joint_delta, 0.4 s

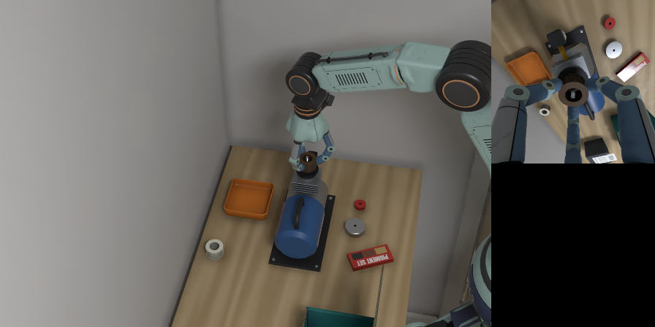R joints 36 14 93 7 64 -144, 388 -272 203, -1 0 -100, -27 96 0, 36, tips 0 -25 146, 22 14 146, -23 14 146. Torso joints 177. Camera 665 1020 1567, -7 -69 -72, -99 15 -4

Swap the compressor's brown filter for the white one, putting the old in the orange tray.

R504501412497587507485t500509496i490493496m510494496
